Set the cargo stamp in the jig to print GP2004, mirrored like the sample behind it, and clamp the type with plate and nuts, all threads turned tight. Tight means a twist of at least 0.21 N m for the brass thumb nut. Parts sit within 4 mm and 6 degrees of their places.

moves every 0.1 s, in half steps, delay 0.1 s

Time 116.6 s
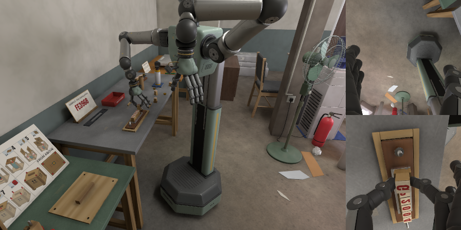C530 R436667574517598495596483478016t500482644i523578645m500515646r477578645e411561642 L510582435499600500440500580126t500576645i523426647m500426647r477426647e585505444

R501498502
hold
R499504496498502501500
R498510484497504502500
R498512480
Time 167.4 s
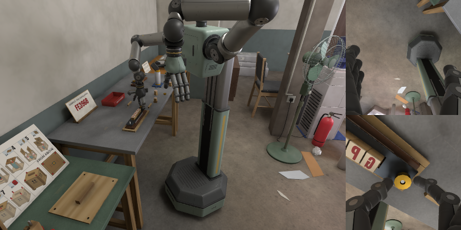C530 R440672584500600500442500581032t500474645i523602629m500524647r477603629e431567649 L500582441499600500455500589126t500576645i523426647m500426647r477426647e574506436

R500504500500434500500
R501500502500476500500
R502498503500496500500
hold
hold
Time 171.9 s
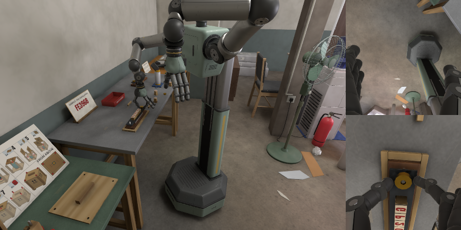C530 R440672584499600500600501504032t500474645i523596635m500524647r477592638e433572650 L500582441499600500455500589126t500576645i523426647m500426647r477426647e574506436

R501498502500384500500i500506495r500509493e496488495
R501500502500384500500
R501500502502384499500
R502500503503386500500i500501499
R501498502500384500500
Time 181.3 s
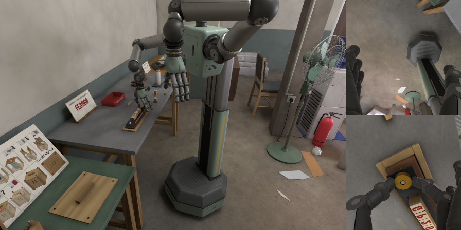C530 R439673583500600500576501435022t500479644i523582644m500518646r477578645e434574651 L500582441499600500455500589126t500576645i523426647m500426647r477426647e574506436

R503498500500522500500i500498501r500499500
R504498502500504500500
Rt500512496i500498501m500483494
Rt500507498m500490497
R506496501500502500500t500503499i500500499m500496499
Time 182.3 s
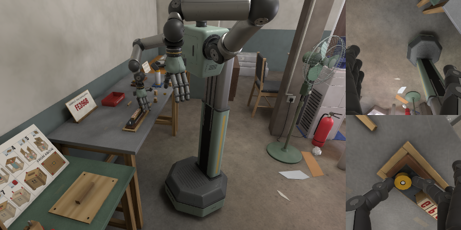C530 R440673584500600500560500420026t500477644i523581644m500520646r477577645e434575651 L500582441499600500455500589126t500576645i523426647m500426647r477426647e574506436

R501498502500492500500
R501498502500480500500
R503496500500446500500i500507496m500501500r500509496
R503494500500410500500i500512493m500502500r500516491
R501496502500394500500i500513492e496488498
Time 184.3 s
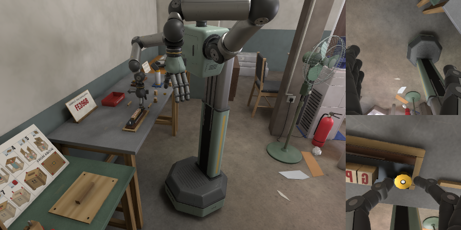C530 R440673584500600500497500600031t500475644i523602630m500524646r477602630e432570649 L500582440499600500455500589126t500576645i523426647m500426647r477426647e574505436

R498500501499502498500t500507500m500492500
R500500500499504498500
R501498502500504500500t500507498i500499501m500489496r500499500
Rt500517493i500496504m500473487r500497502
R501500502500504500500t500527486i500494505m500459475r500495505
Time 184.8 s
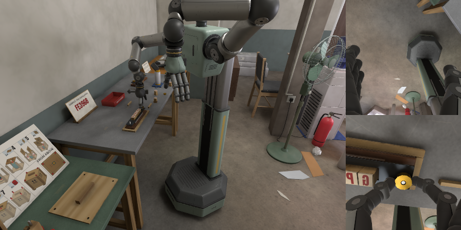C530 R440673584500600500499500600023t500479645i523602630m500520646r477600632e432570650 L500582440499600500455500589126t500576645i523426647m500426647r477426647e574505436

R501500502500506500500t500528485i500493506m500460475r500494504e496494495
R501498502500510500500t500530485i500494505m500459475r500495504
R501498502500520500500t500529486i500494505r500493505
R501498502498532501500i500494505r500493504
R501498502498556501500m500458475r500496503
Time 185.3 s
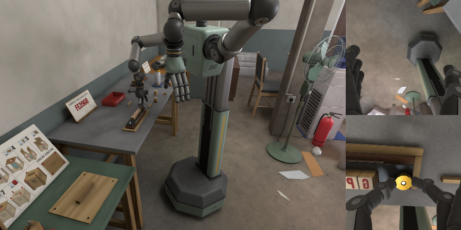C530 R440673584501600500512500599021t500480644i523593637m500518645r477591639e432570649 L500582440499600500455500589126t500576645i523426647m500426647r477426647e574505436

R501498502500578500500i500496502r500497502
R501498502500588500500r500496502
R503498500500590500500r500499500
R503498500498590501500r500499500e500502497
R503498500498588501500r500498501
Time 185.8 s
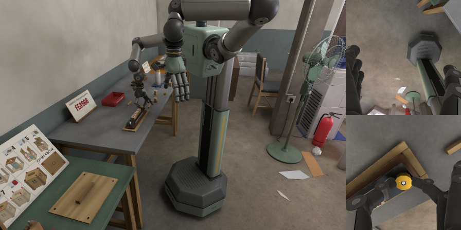C530 R440673584500600500576500565020t500480644i523584643m500518645r477585642e433572650 L500582441499600500455500589126t500576645i523426647m500426647r477426647e574505436

R503498500500584500500r500495502
R501498502500580500500
R501498502500570500500
R500498500498558501500r500496502
R500498500498534501500
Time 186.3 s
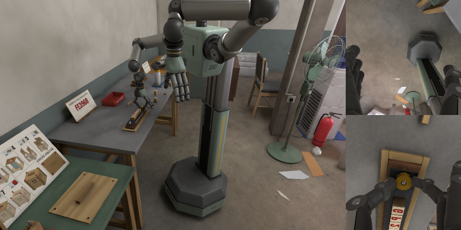C530 R440673584501600500600499498020t500481644i523584643m500518645r477580644e433573651 L500582441499600500455500589126t500576645i523426647m500426647r477426647e574505436

hold
hold
R503498500500520500500
R503498500500540500500
R501498502501546502500
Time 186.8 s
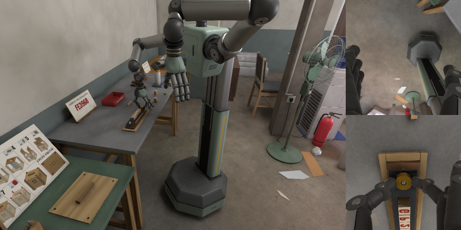C530 R440673583501600500598499478020t500481644i523584643m500518645r477577645e434574651 L500582441499600500455500589126t500576645i523426647m500426647r477426647e574505436

R501498502501544502500e496498495
R500498500498528501500
hold
R501498502
hold
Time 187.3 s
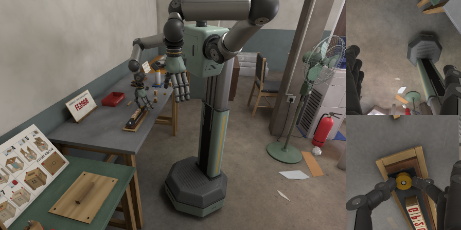C530 R440673583500600499589500455020t500481644i523584643m500519645r477577645e434574651 L500582441499600500455500589126t500576645i523426647m500426647r477426647e574505436

R501498502500504500500
R501498502500512500500
R501498502501520502500
R501498502501524502500
R501498502500524500500
R501498502500516500500
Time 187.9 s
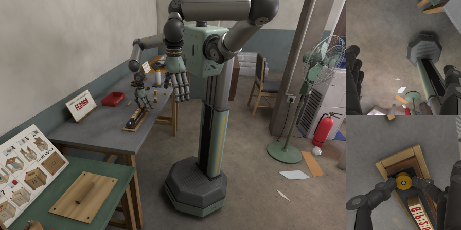C530 R440673583500600500584500445020t500481644i523584643m500519646r477577645e434574651 L500582441499600500455500589126t500576645i523426647m500426647r477426647e574505436

hold
hold
Rt500522490i500504498m500467483
R500500500t500508497i500501499m500488496
Rt500499500i500499500m500500501
R501498502i500499501m500500501
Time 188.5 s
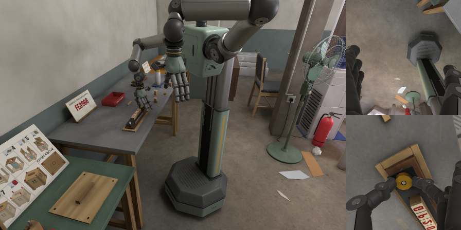C530 R440673583500600500580500440021t500481644i523585642m500519646r477577645e434574651 L500582441499600500455500589126t500576645i523426647m500426647r477426647e574505436

Rt500499500i500497502m500500499
Rm500500499
Rt500497500i500503499m500502499r500505498
Rt500492500i500510494m500506500r500511494
Rt500487500i500512492m500511500r500514492
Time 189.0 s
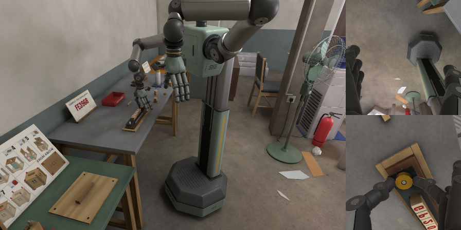C530 R440673583500600500580500440027t500478644i523583644m500522646r477578645e434574651 L500582441499600500455500589126t500576645i523426647m500426647r477426647e574505436

Rt500486500i500514490m500512500r500517489
Rt500488500i500510492m500511500r500513491
Ri500505496r500511492
Rt500495501i500504497r500507495
Rt500499501m500501501
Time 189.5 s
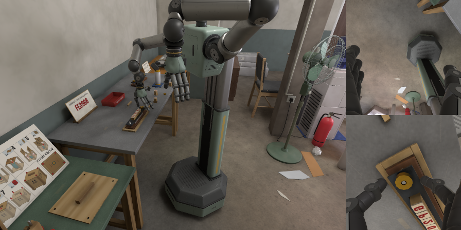C530 R440673583500600500580500440055t500463644i523596635m500536646r477598633e434574651 L500582441499600500455500589126t500576645i523426647m500426647r477426647e574505436

R505488506t500497500m500502500
R509472516500496500500t500498500i500505496m500502500r500502498
R520466542500484500500
R535470573500472500500
R549482598500464500500
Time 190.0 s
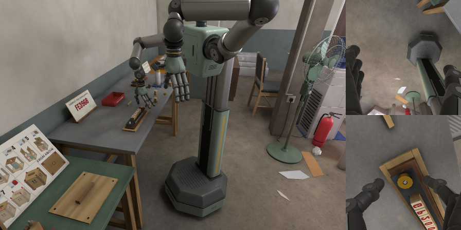C530 R442669588500600500583500444061t500460645i523601631m500539646r477601631e436572656 L500582440499600500455500589126t500576645i523426647m500426647r477426647e574505436

R555494613500458500500i500502498
R558500618500454500500
R557504617500454500500
R558504618502454499500
R558502618502456499500
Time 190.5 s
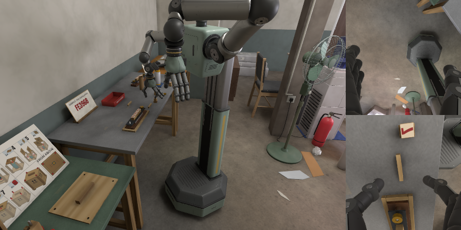C530 R456667617500600500598500480062t500460645i523601631m500539646r477601631e459562683 L500581441499600500455500589126t500576645i523426647m500426647r477426647e574505436

R557502617500456500500e636430562
R558504618500454500500e639430545
R557504617500454500500e630432527
R557504617500454500500e613434510
R552506603500458500500e589446500
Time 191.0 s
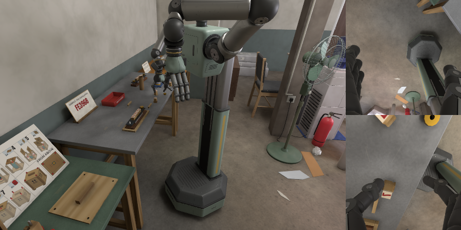C530 R471668649500600500598500521062t500459645i523601631m500539646r477601631e495543698 L500581441499600500455500589126t500576645i523426647m500426647r477426647e574505436

R545510590500464500500e564460496
R533514570500472500500e536480496
R519518540500484500500
R510514517500492500500
R504506505
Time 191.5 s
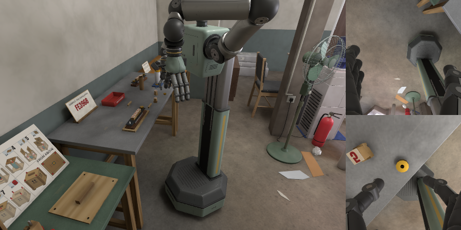C530 R481671670500600499588501548062t500459645i523601631m500539646r477601631e510534697 L500581441499600500455500589126t500576645i523426647m500426647r477426647e574505436

hold
hold
hold
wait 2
R502500499
hold
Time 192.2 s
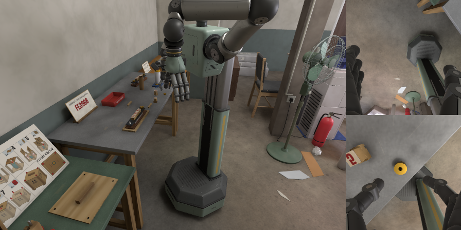C530 R482672671500600500587501549062t500459645i523601631m500539646r477601631e509534698 L500582441499600500455500589126t500576645i523426647m500426647r477426647e574505436

hold
R500510500t500501500i500502498m500499500r500502498
R497524500502498499500t500504500m500496500
R494540502t500508500m500492500
R494548502t500511500m500490500
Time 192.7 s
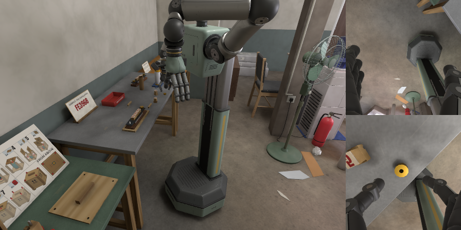C530 R481676671500600500587500550059t500461645i523600631m500537646r477601631e507537698 L500582441499600500455500589126t500576645i523426647m500426647r477426647e574505436

R497540502501498502500t500512500m500488500
R500526500t500512500m500488500
R503512500t500512500m500488500
Rt500503500i500502498m500498500
Rt500509497i500501499m500487496r500501499
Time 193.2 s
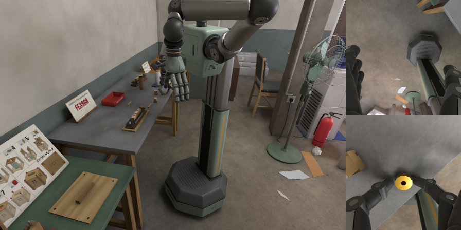C530 R480684671500600501586500551028t500476645i523600631m500521647r477600631e498543698 L500581441499600500455500589126t500576645i523426647m500426647r477426647e574505436

Rt500519493i500498501m500472488r500498501
Rt500529486i500496503m500459476r500495504
Rt500530485i500494505m500460475r500494505
R502496499i500495503m500460476r500495504
R503484500t500529486i500497502r500497502
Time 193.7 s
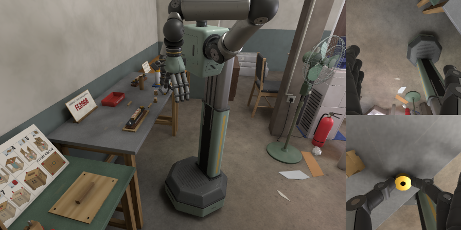C530 R480684671500600501586500551020t500480644i523593638m500518645r477593637e498543698 L500582441499600500455500589126t500576645i523426647m500426647r477426647e574505436

R503466500i500497502r500497502
R502442499i500494504m500459475
R502424499i500495503r500497502
R503418500
R503424500e551450485
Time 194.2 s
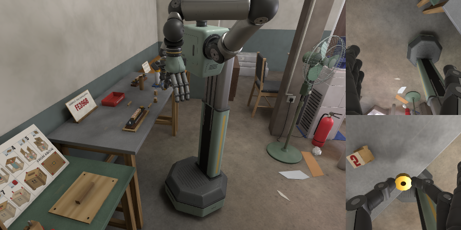C530 R480670671500600501586500551020t500480644i523586642m500518645r477589640e506534697 L500581441499600500455500589126t500576645i523426647m500426647r477426647e574505436

R502442499i500498501e539464486
R502464499e523478491
R501484502i500497501
R501494502
Ri500497501
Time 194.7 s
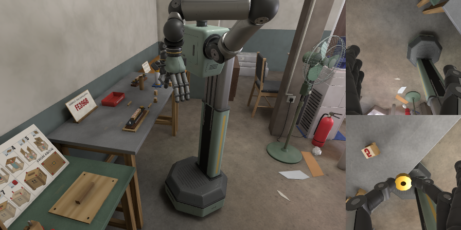C530 R480659671500600501586500551020t500480644i523583643m500518645r477588641e515525695 L500582441499600500455500589126t500576645i523426647m500426647r477426647e574505436

Ri500496502
hold
B503503504
B509510510
B517517517
B524524524
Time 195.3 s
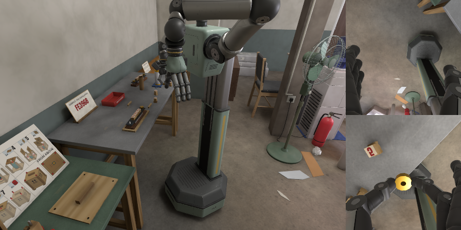C530 R478660669500600500585500552020t500480644i523579645m500518645r477588641e513525692 L501581439499600499454500589126t500576645i523426647m500426647r477426647e575505434

R499496488 B529530530
B534535535
B538540540
B542544544
B544547547
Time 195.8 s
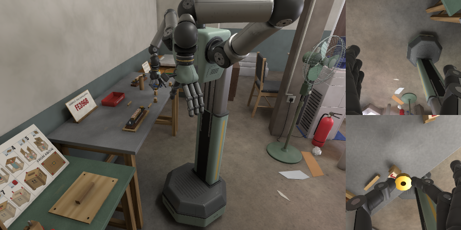C530 R460660635500600500579500562020t500480644i523578645m500518645r477588641e492525663 L510581410499600500443500582126t500576645i523426647m500426647r477426647e585505415

B545548549
B546550550
B546550549
B545549548
B543546547
